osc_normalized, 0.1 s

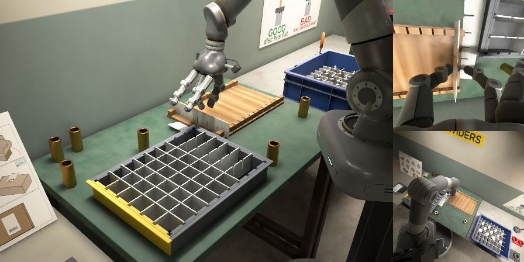R 470 -294 955, 10 14 -98, 61 78 17, 23, tips 0 -25 176, 30 124 157, 0 22 178, -30 124 157. Base. Camera 433 822 1501, 5 -86 -51, -100 -7 2

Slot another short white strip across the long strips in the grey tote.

[0.027, -0.012, -0.041, -0.018, 0.007, 0.000, 0.81, 0.000, 0.006, 0.000, 0.000, 0.000, 0.000, 0.000, -0.006, 0.000, 0.000, 0.000, 0.000, 0.000, 0.000, 0.000]
